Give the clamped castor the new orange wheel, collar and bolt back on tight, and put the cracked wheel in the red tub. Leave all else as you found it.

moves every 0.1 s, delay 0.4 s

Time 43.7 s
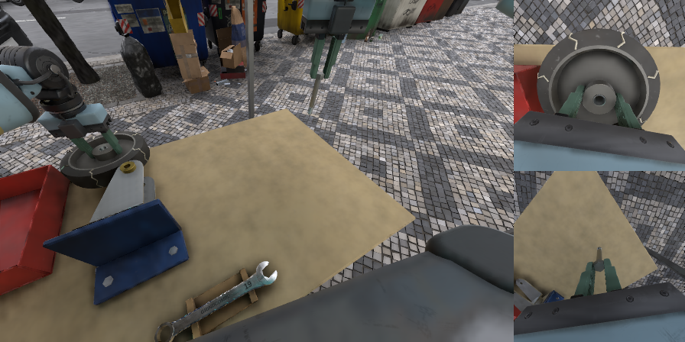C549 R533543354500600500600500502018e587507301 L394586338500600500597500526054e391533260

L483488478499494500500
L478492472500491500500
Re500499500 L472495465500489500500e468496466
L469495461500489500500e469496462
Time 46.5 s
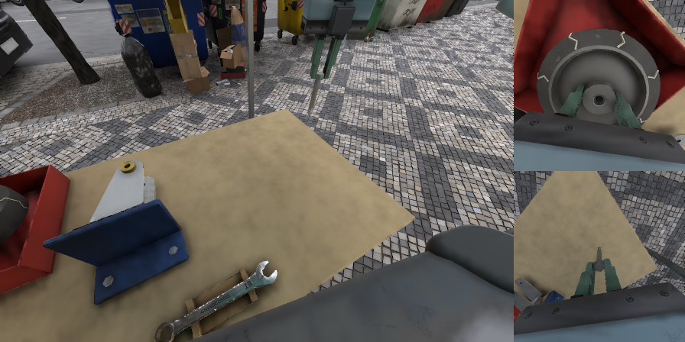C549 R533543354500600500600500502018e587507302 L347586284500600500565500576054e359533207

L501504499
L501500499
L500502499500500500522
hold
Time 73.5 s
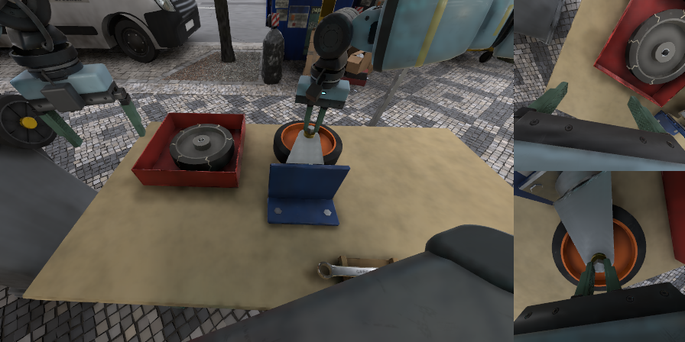C549 R535578351501600501407500537018e592508300 L422560321499600500596501527110e386524254

R498501498499553501500e496495499
R498501498499545501500e501503501
R498501498499534501511
R498501499499519501500
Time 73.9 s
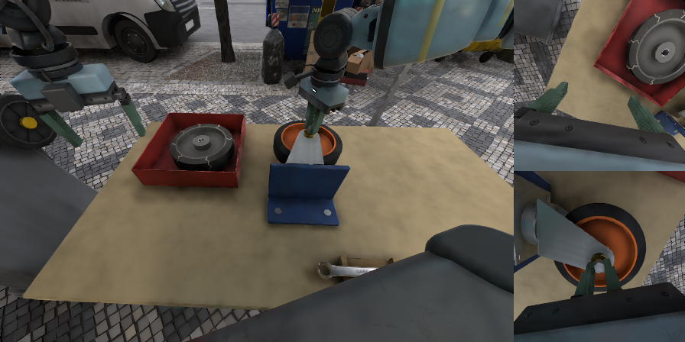C549 R536578351501600500465500594018e591505299 L422560321499600500596501527110e386524254

R499500500500507500500
hold
R501500500500496500500
R501500500500477500500
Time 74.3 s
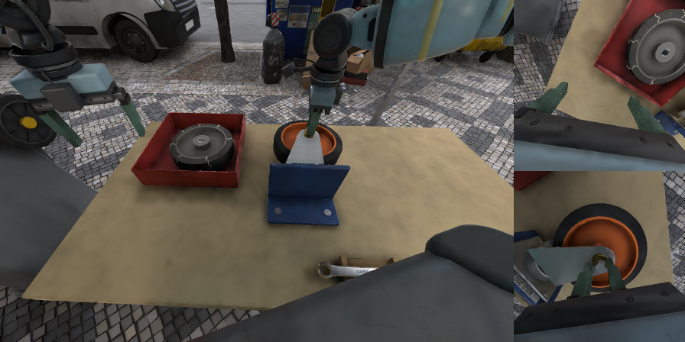C549 R535578350500600500524500597029e590504299 L422560321499600500596501527110e386524254

R500500500500456500500
R500500500500447500500e507512503
R500500500500445500500
R500500500500445500500
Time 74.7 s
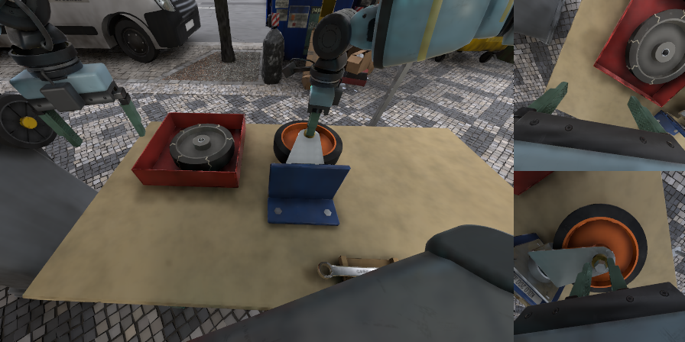C549 R535578350500600500520500598029e590504299 L422560321499600500596501527110e386524254

R500499500501445500500
R500500500501446500500
R500500500500446500500
R500500500500445499500e503510503
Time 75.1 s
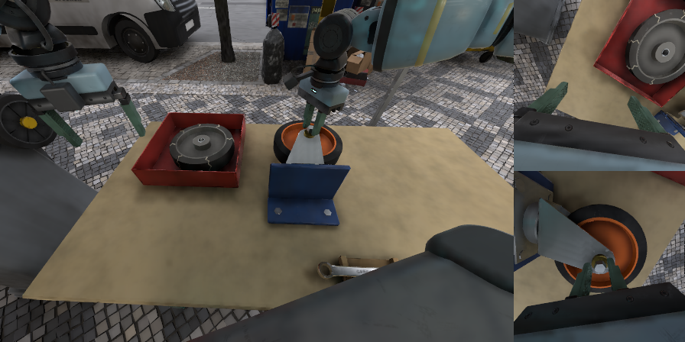C549 R535578350500600500444500583029e592508300 L422560321499600500596501527110e386524254

R500500500500445499500
R500500500500445500500
R500500500500445500500
R500500500501445500500
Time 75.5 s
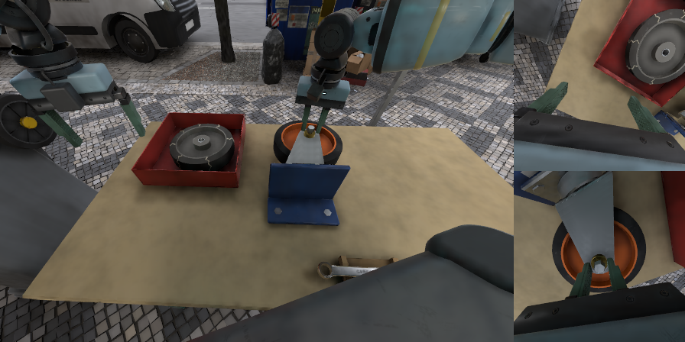C549 R535578350500600500401500515029e593511301 L422560321499600500596501527110e386524254

R500500500501446500500
R500500500500446499500e502509502
R500500500500445499500
R500500500500445500500
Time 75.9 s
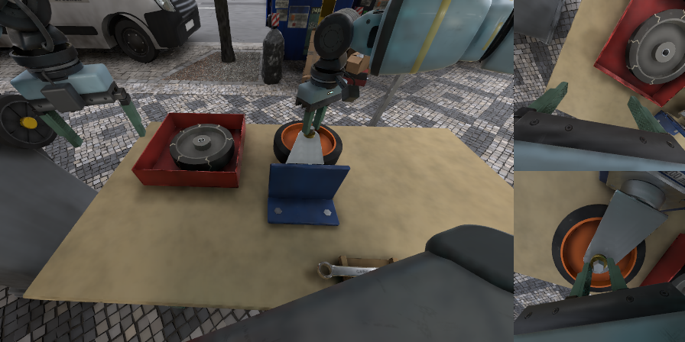C549 R535578350500600500422500437029e594514302 L422560321499600500596501527110e386524254

R500500500501445500500
R500500500501445500500
R500500500500445500500
R500500501500445499500e500507502
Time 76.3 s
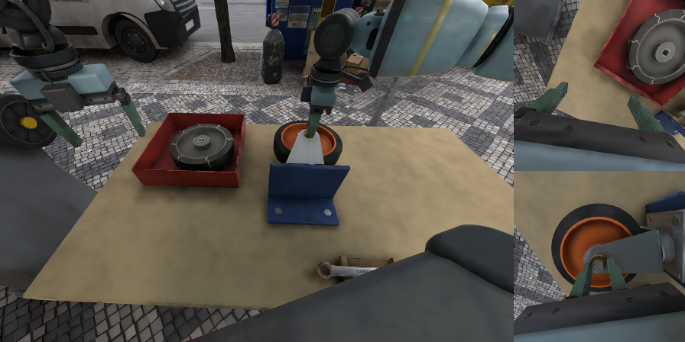C549 R535578350500600500494500400029e595517302 L422560321499600500596501527110e386524254

R500500500501446499500
R500500500501446500500
R500500500500446500500
R500500500500454500500
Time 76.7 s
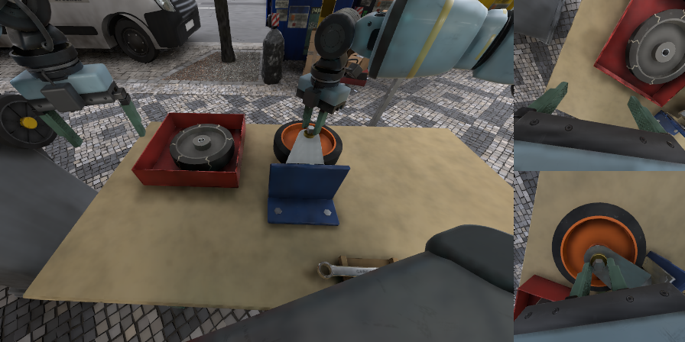C549 R535578350500600500570500428029e596519303 L422560321499600500596501527110e386524254

R500500500500465500500e501505501
R500500500500480500500
hold
hold
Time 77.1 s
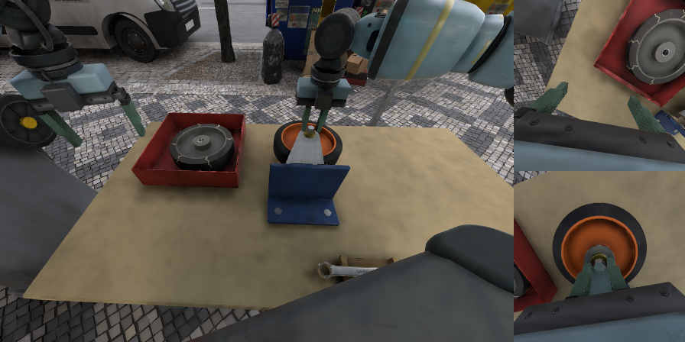C549 R535578350500600500600500500029e596521303 L422560321499600500596501527110e386524254

R500499500500500500471
hold
R500500500
hold
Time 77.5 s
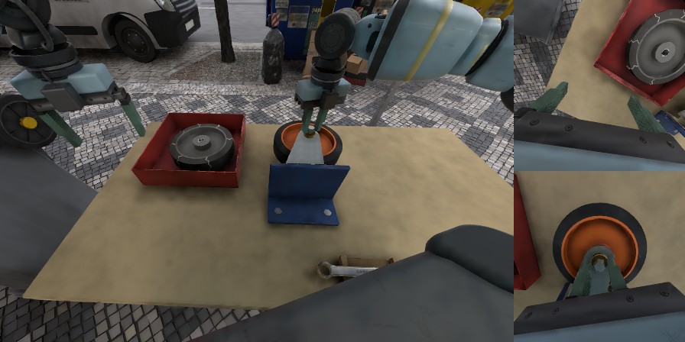C549 R535578350500600500597500525029e596522303 L422560321499600500596501527110e386524254

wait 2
R499500500500523500500
R499500500500546500500
R499500500500554500500e500497499 L500500500
R499500500500555500500
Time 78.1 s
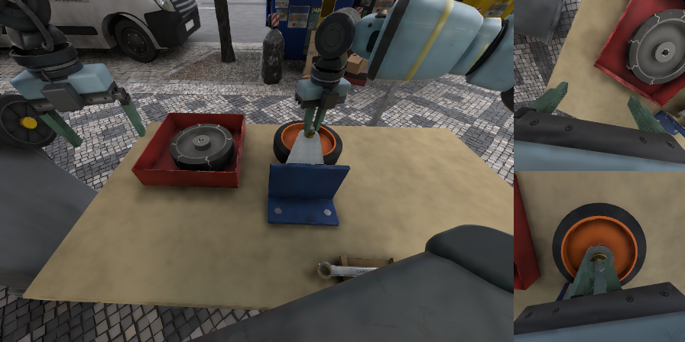C549 R535578350500600500597500525018e596522303 L422560321499600500596501527110e386524254

R500500500500555501500
R500500500500555501500
R500500500499555501500e500497499
R500500500499555501500
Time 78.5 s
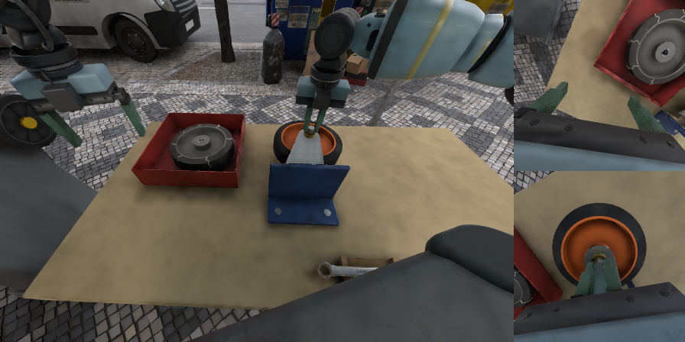C549 R535578350501600500596499471018e596520303 L422560321499600500596501527110e386524254

R500500499499555500500
R500500499500555500500e499496499
R500500499499555500500
R500500499499555500500
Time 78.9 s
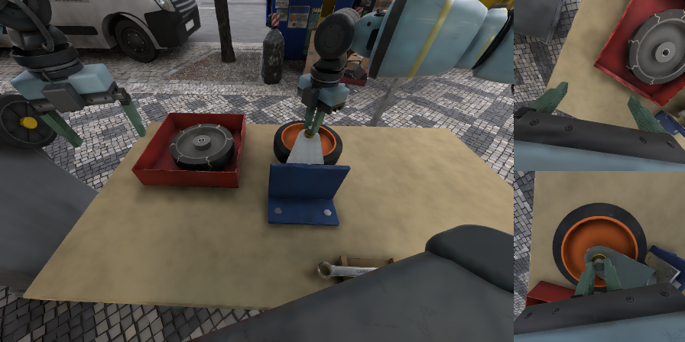C549 R535578350500600500543500410018e596518303 L422560321499600500596501527110e386524254

R500500498499555500500
R500500498499554501500e500496499
R500500498499554501500
R500500498499555501500
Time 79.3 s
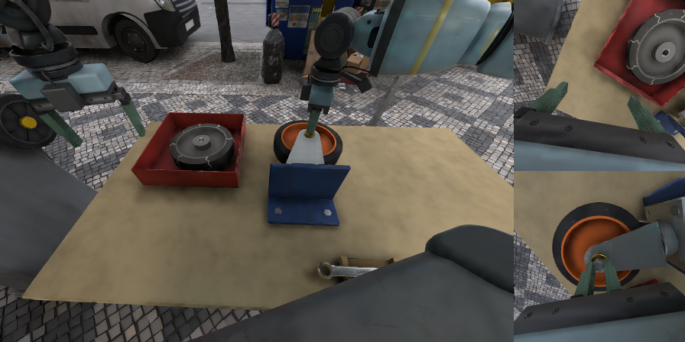C549 R535577350500600500462500407018e595516302 L422560320499600500596501527110e386524254

R499500498499555501500
R499500497499555501500e498496499
R499500497499555501500
R499501497499555501500
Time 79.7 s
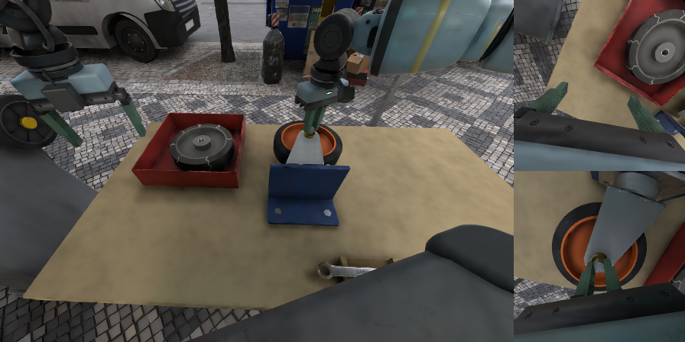C549 R535578351500600501406501465018e594514302 L422560321499600500596501527110e386524254

R499501498499554501500
R498501498499554501500
R498501498499554501500e497494499
R498501498499553501500
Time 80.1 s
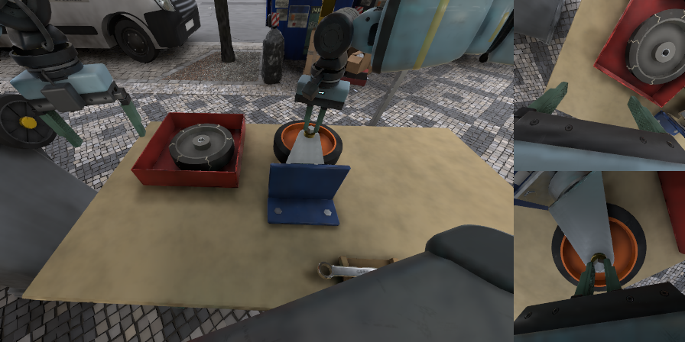C549 R535578351501600501411500546018e593510301 L422560320499600500596501527110e386524254

R498501498499546501500
R498501498500535501511
R498501499500520501500
hold
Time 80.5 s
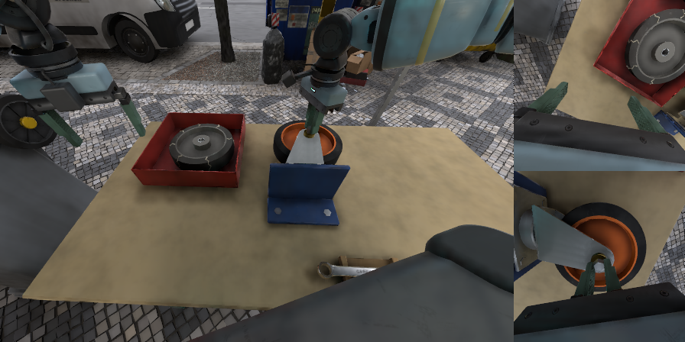C549 R536578351501600500474500596018e591507300 L422560321499600500596501527110e386524254

R500500500
R500500500500496500500
R500500500500477500500
R500500500500456500500
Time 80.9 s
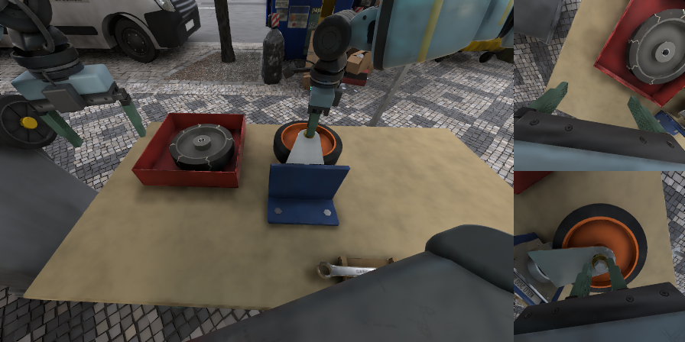C549 R535578350500600500526500597029e590505299 L422560321499600500596501527110e386525254

R500500500500447500500e506510502
R501500500500446499500
R501500500500445499500
R500499500501445500500
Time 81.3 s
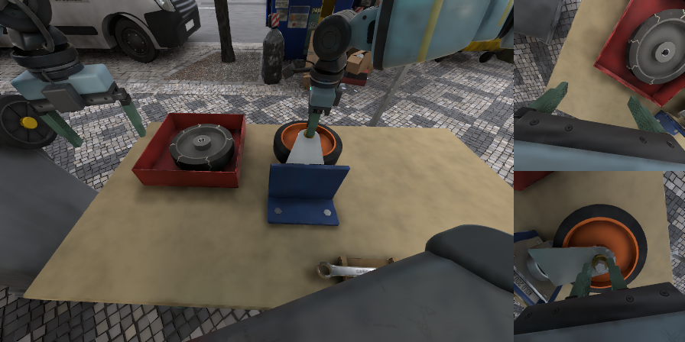C549 R535578350500600500513500599029e590505300 L422560321499600500596501527110e386524254

R499500500500445500500e505510502
R500500500500445500500
R500501500500446500500
R500500500501445500500
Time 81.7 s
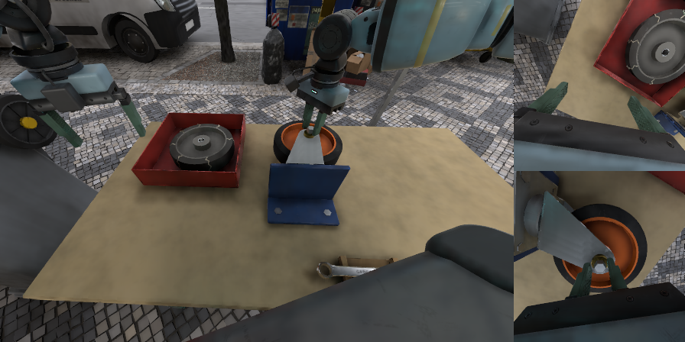C549 R535578350501600500436501577029e592509300 L422560321499600500596501527110e386524254

R500500500501445499500
R500500500500445499500e502508502
R500500500500445500500
R500500500500446500500
